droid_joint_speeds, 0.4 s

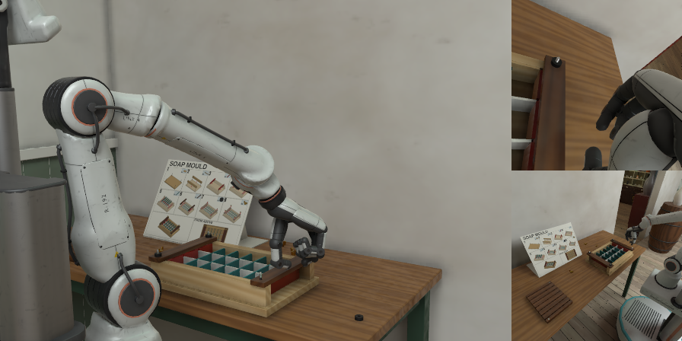R joints 18 -16 134 -23 33 14, 486 -144 104, -2 2 -100, 87 -50 -3, 15, tips 24 41 155, 24 93 157, 9 62 105, -14 57 93, -31 55 84. Torso joints 400. Base. Camera -652 -774 558, 83 54 -16, 54 -84 -2

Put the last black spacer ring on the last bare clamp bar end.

[0.13, 0.26, -0.17, -0.66, 0.12, 1.00, 0.89, 0.000, 0.000, 0.000, 0.000, 0.000, 0.000, 0.000, 0.000, 0.000, 0.000, 0.000, 0.000, 0.000, 0.000, 0.000, 0.000, 0.000, 0.000, 0.000]
